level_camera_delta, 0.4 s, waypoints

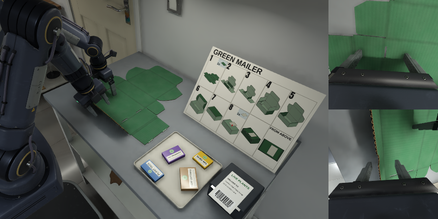R -257 657 718, 20 96 21, 67 -29 69, 60. L -274 696 903, 6 100 6, 72 0 -69, 110. Base. Camera 711, 0 68 73, 100 -1 0

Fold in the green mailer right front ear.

R551512461499500500500 L500511499501500501501 B500500500
